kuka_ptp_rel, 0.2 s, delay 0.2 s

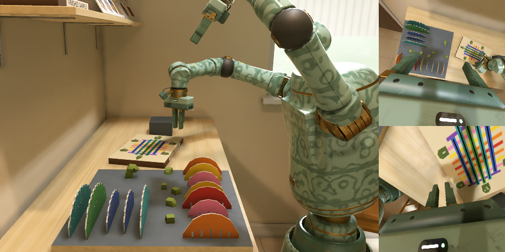R joints 123 38 -104 91 -109 104 -42, 573 -208 128, 1 0 -100, 86 -51 1, 16. L joints 154 22 -86 80 150 -130 106, 521 106 474, 53 1 -85, 0 -100 0, 110. Torso joints 198. Base. Camera 551 1156 490, -2 -97 -26, -100 1 2

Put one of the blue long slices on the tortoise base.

R: PTP_REL {A1 -0.06, A2 -0.21, A3 -0.03, A4 -0.25, A5 0.01, A6 0.02, A7 -0.06}
L: PTP_REL {A1 -0.16, A2 0.12, A3 0.04, A4 -0.01, A5 -0.12, A6 0.03, A7 -0.13}
SET_base({forward 17.3, left 20.5, turn_left 3.59})
